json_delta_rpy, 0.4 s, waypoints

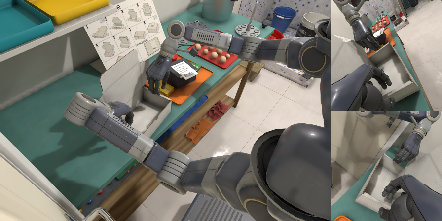R 541 -107 923, 0 2 -100, 3 100 2, 24, tips 15 27 124, 23 66 126, 6 67 125, -10 40 66, -21 39 60. L 534 122 919, -1 -1 -100, -13 99 -1, 24, tips 14 -27 124, 24 -67 125, 7 -66 125, -10 -41 66, -21 -39 59. Base. Camera 162 411 1544, 36 -54 -76, -82 -58 2

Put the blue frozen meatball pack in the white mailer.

{"right": {"position": {"x": -1.0, "y": -2.4, "z": 2.0}, "rotation": {"roll": 0.3, "pitch": 0.2, "yaw": -1.5}, "grip": 0.34, "thumb": {"thumb_x": 0.0, "thumb_y": -6.5, "thumb_z": 0.0}, "index": {"index_x": 0.0, "index_y": 7.0, "index_z": 0.0}, "middle": {"middle_x": 0.0, "middle_y": 6.0, "middle_z": 0.0}, "ring": {"ring_x": -0.1, "ring_y": -0.4, "ring_z": 0.3}, "little": {"little_x": -0.4, "little_y": 0.0, "little_z": -0.7}}, "left": {"position": {"x": -1.5, "y": 2.5, "z": 1.8}, "rotation": {"roll": -0.3, "pitch": -0.1, "yaw": 1.5}, "grip": 0.35, "thumb": {"thumb_x": 1.0, "thumb_y": 7.0, "thumb_z": 0.0}, "index": {"index_x": 0.0, "index_y": -6.5, "index_z": 0.0}, "middle": {"middle_x": 0.0, "middle_y": -7.0, "middle_z": 0.0}, "ring": {"ring_x": 0.0, "ring_y": 0.1, "ring_z": -0.5}, "little": {"little_x": 0.3, "little_y": 0.0, "little_z": 0.2}}}
